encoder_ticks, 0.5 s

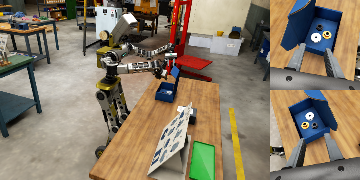R joints 106 56 -101 89 134 -60 -51, 519 -171 266, 18 71 -68, 97 -25 0, 40. L joints 51 47 -23 92 96 -90 -54, 508 223 233, 23 -70 -68, -97 -16 -16, 40. Torso joints 447. Base. Camera 769 -1560 887, -29 84 -47, 94 35 4
3259,2681,904,3060,3573,1363,1466,40,2629,2584,1789,3092,3136,1025,1433,40,447,0,0,2048

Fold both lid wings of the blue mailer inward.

3152,2462,922,2729,3622,1275,1273,40,2842,2428,1682,2649,3074,925,1276,40,448,0,0,2048
